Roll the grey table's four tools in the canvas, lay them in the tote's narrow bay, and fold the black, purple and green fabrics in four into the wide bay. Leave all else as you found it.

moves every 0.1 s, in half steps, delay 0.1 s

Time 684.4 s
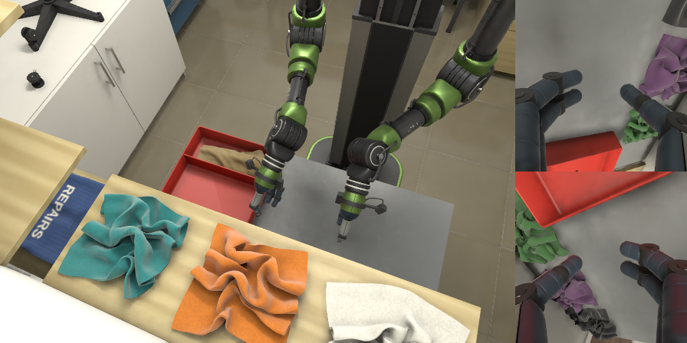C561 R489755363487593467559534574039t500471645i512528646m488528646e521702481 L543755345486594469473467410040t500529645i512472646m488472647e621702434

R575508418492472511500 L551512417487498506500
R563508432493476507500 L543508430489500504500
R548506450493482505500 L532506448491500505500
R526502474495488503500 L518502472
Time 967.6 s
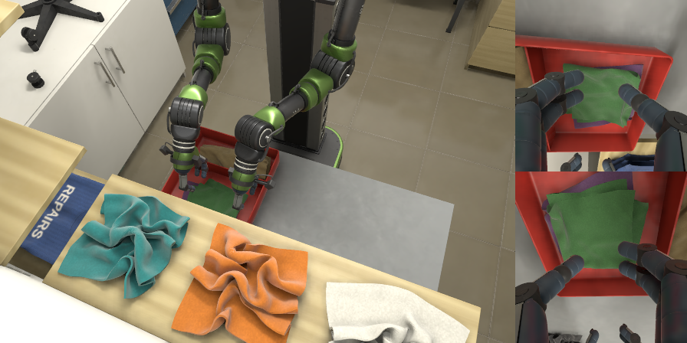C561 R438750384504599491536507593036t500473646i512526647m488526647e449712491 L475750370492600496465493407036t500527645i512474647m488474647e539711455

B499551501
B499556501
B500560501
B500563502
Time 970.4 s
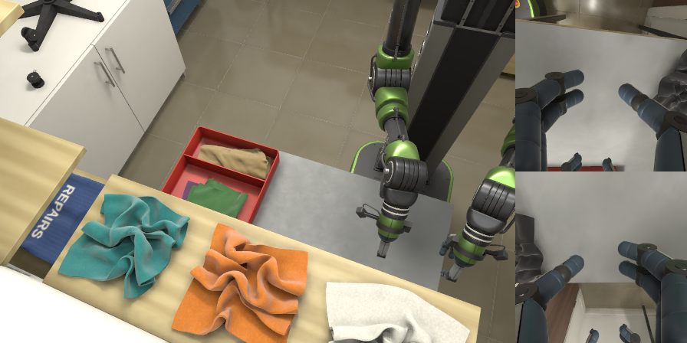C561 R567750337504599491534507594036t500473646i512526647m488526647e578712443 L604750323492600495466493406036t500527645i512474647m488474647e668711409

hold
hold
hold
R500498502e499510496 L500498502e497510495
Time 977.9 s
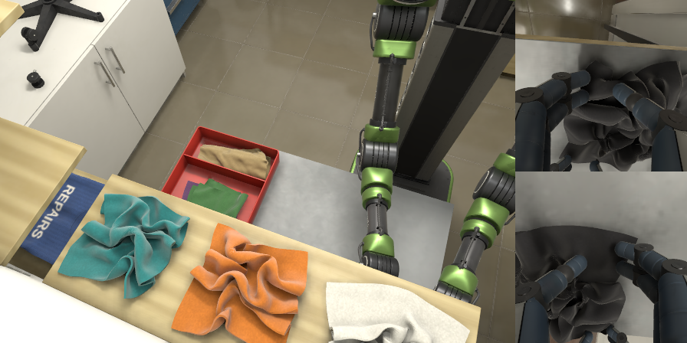C561 R549786289498599486538514592030t500476645i512523647m488523647e570743399 L583785271492599487465485408024t500521645i512480646m488480647e642735367

R500506502508500497500 L500506502508500497500
R500506500509500495500 L500506502510502498500
R500508500511498496500 L500510500510502498500
R500508500511498496500 L500508500511500496500
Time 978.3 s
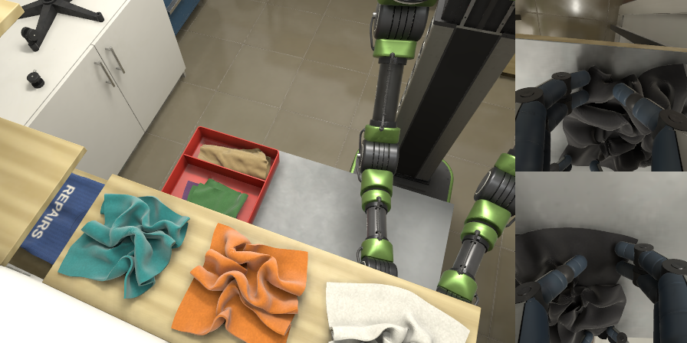C561 R549787289500600491538508592030t500476645i512523647m488523647e569740396 L583787271493599492465491407024t500521645i512480646m488480647e641731364

R500508500511500496500 L500508500511500496500
R500508502511500496500 L500506502511500496500
R500506502508500497500 L502506502508500497500
R502506502506500499500 L503508505508500497500
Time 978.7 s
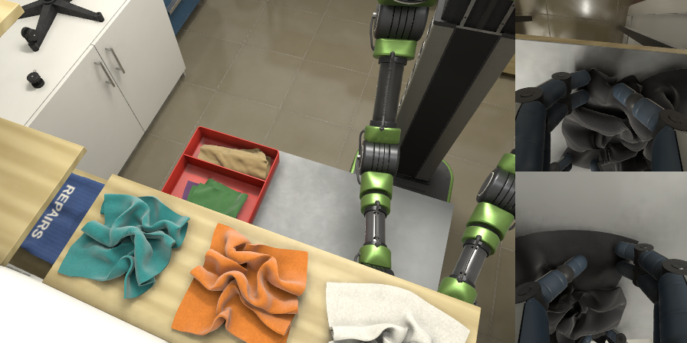C561 R549788289503600498538501593029t500476645i512523646m488523647e568735392 L583788270496600499464498407024t500521645i512480646m488480647e639724360

R502506502504500499500
R502506502
hold
Rt500499501i500501501 Lt500501501
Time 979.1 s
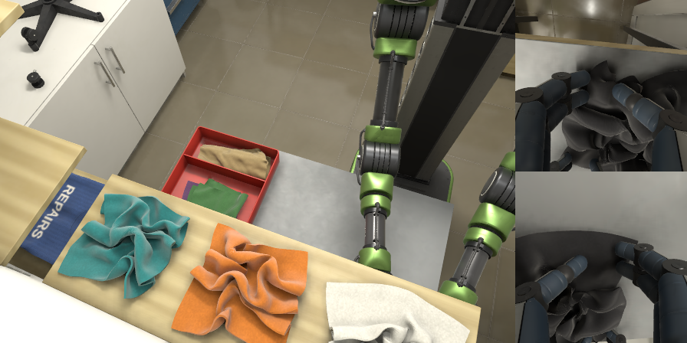C561 R549789289504600501538498593029t500477645i512522646m488523647e567732390 L582788270497600502464501407023t500521645i512480646m488480647e637719357

hold
Rt500501501i500499500m500498500 Lt500499501i500501500m500501500
R501506504504500499500t500505499i500495499m500494499 Lt500496499i500504499m500505499
R503508507507500497500t500511496i500490497m500490497 L505508509t500490496i500509497m500509497
R503508508508500497500t500516494i500487496m500487496 Lt500485494i500512496m500513496
R504506511t500514495i500489496m500489496 L504506511502500498500i500510497
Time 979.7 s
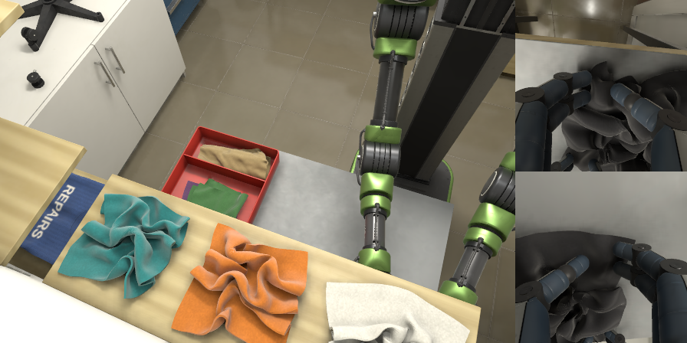C561 R549789289505600502538496593021t500480644i512519646m488518646e567732390 L583789270497600502464501407016t500517644i512484645m488484646e637720358

R504502511504500499500i500492498m500492498 Li500507498m500507498
R505498509t500505499i500495499m500494499 L504500511502500498500t500495499i500505499m500506498
R503498508i500496500 Li500505499m500505498
R503500508502500498500t500505500i500496500m500495499 L505500509502500500500t500495499
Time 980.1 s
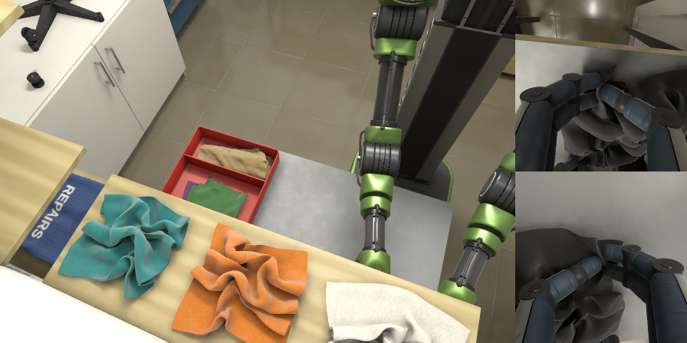C561 R549790290506600505538493592000t500492640i512509643m488509643e567731389 L583790271498600503464502407000t500507640i512492643m488492644e638720358

R503500507t500505498i500495499m500494498 Li500504499
Rt500506498m500494498 Lt500497500i500503500m500505499
Rt500504499i500497500m500495499 L503500505t500498500i500502500m500504499
Rt500502500i500498500m500497499 Lt500499500m500503499
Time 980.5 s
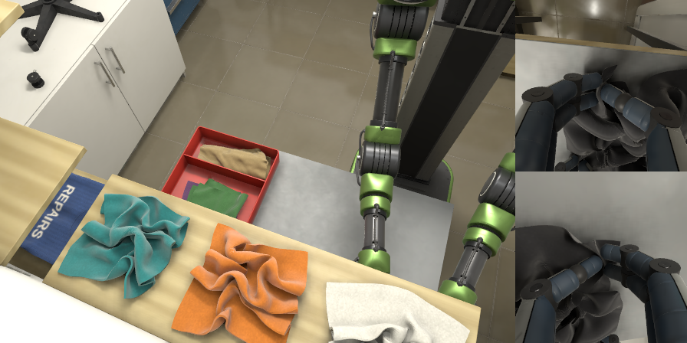C561 R550789291506600506538492592000t500492641i512508643m488509644e567731390 L583789272498600504464503407000t500507641i512493644m488491644e638721358

Rt500501501i500499501m500498500 Lt500500501i500501500m500502500
Rt500500501i500500501 Lt500502502i500499501m500501501
hold
Rt500502500i500499500m500497499 Lt500499500i500501500m500503499
Ri500498500m500496499 Lt500498500i500502500m500503499
hold
Lm500503499
Rt500503499 Lm500504499
Ri500497499m500495498 Li500503499
Lt500498499
hold
R501502504498500502500 L503502505498500500500
R501500504493500503500 L503498505496500501500
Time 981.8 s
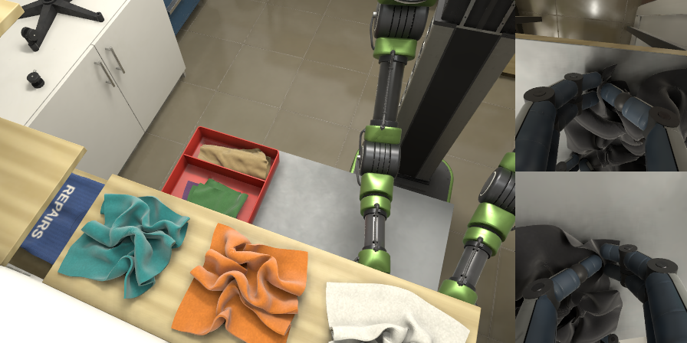C561 R550789291506600506538492592000t500492643i512507645m488509645e567731389 L583789272498600504464503407000t500508642i512492645m488492646e638721358

R501496506489500504500 L503496507492500503500
R503494507487500504500 L504492511489500504500
R502490510487500506500 L504488515487500504500
R502488514487500506500m500496499 L504486517487500504500
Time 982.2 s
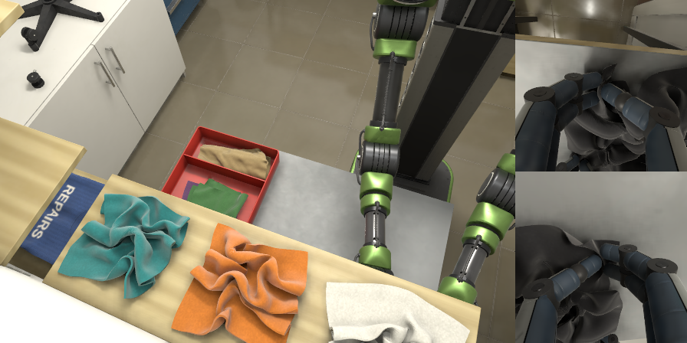C561 R550789291504600501538497593000t500492643i512507645m488508645e568736393 L583789272496600500464499407000t500508643i512492645m488492646e640727362

R502488516487500506500 L503488519490500502500
R501490518489500504500 L505490519492500503500
R501490518489500504500t500504499 L506492517492500501500
R501490520491500505500 L506492517492500501500
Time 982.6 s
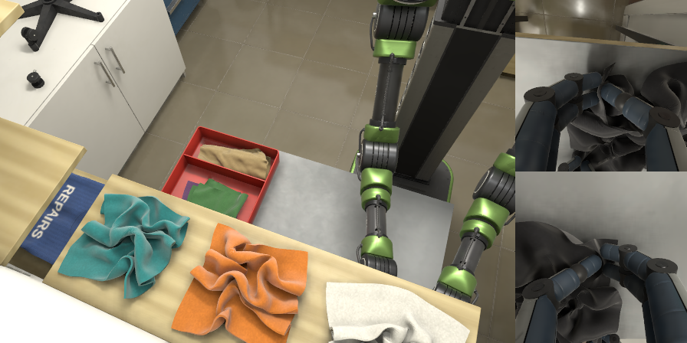C561 R550787293501600493538506592000t500492643i512507645m488508646e569742399 L584787275494600493464492407000t500508643i512492645m488492646e642736367

R501490520491500507500 L504492517492500501500
R501492520491500507500m500496498 L505492519492500503500
R502492516491500505500 L504492515
R502494512i500496499m500495498 L504494513496500501500
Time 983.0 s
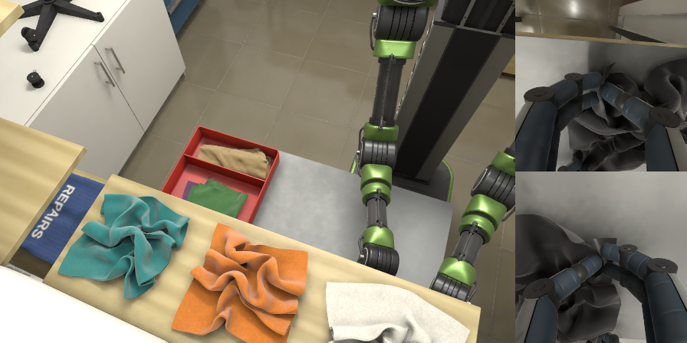C561 R550786296497599488537513592000t500492643i512508645m488508646e571748404 L584786278493599488464486408000t500508643i512492645m488492646e644741372

hold
hold
hold
Rt500505498
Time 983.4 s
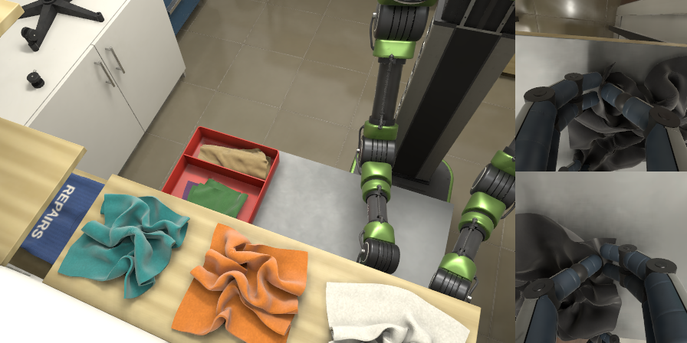C561 R550785298496599485537515592000t500492644i512507646m488508645e571749406 L585785279493599486464485408000t500508643i512492645m488492646e645743373

hold
hold
L500496502
hold
L500498502
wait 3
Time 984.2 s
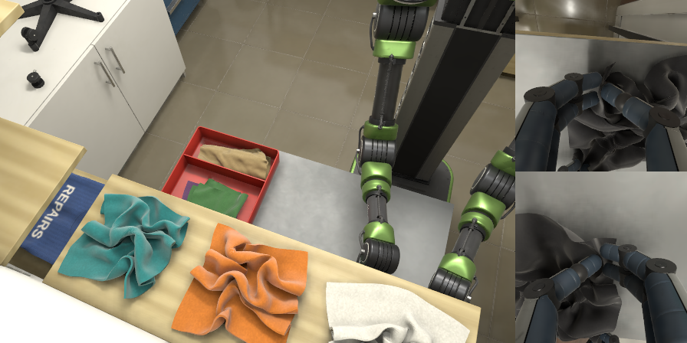C561 R550785298496599486537515592000t500492644i512507646m488508645e571749406 L585785279493599486464485408000t500508643i512492645m488492646e645743373

R502496510498500502500 L504496511498498500500
R505496521 L509496522
R507494531495500503500 L513494534496498501500
R508494540495500503500 L516494541496498501500
R508492544495502503500 L520494545494496501500
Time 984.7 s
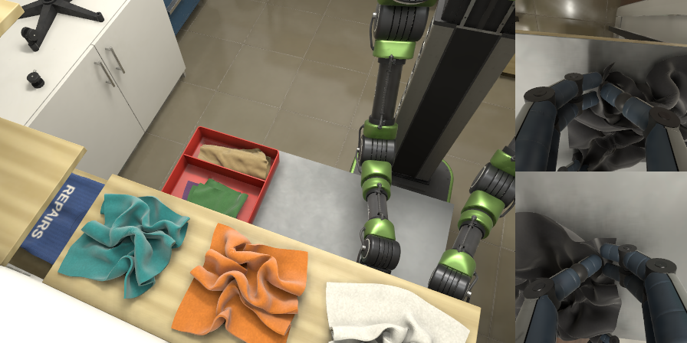C561 R551785300495599484537516591000t500492644i512507646m488508645e572752409 L586785282493599485465483408000t500508643i512492645m488492646e646746376

R509492546495502503500 L520494545
R510494544496502501500 L520496545496496499500
R512494544496502501500 L520494545496496501500
R510494544 L522494546496496501500
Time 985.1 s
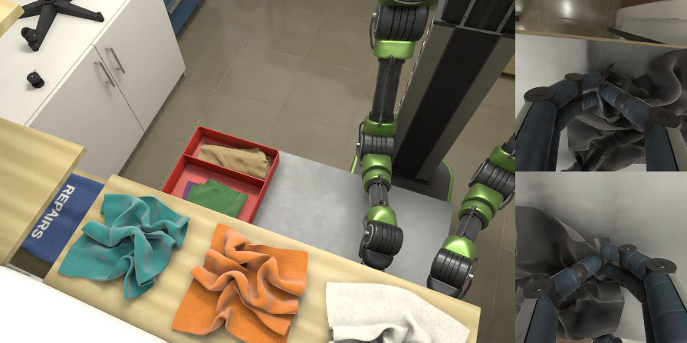C561 R552783308493598481538520590000t500492644i512507646m488508645e573757417 L589784289492598482467480408000t500508643i512492645m488492646e650752383

R512492544498504502500 L522492546498496502500
R510492544498504502500 L522492546498496502500
R512494544496504501500 L524494544498496502500
R512494544496504499500 L524494544498496502500
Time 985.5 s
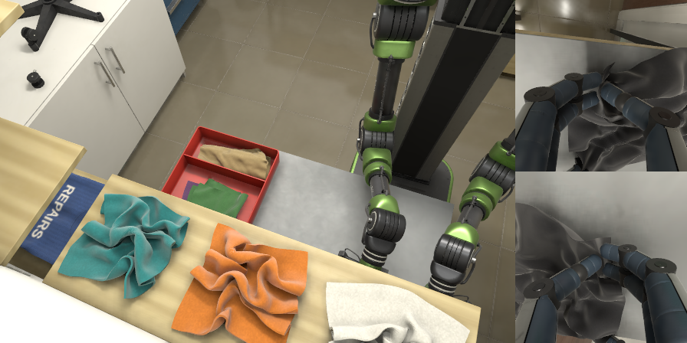C561 R554782315492598479539522589000t500492644i512507646m488508645e575761424 L593783297492597479470478407000t500508643i512492645m488492646e654757390

R511494546498506500500 L524494544498496502500
R512492544498506500500 L522492544
R512492544498506500500 L522494544498496500500
R512492544496504499500 L522494544498496500500
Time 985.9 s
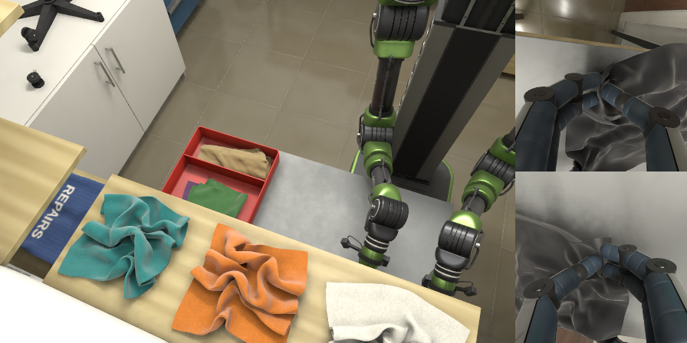C561 R556781323491597478542524588000t500492644i512507646m488508645e576764431 L597782304491597477472476407000t500508643i512492645m488492646e658761397

R510494544498504500500 L524494544498496502500
R510494544498504500500 L524492544498496502500
R510494544498504500500 L526494542498496502500
R510492544496504501500 L526494542498496502500
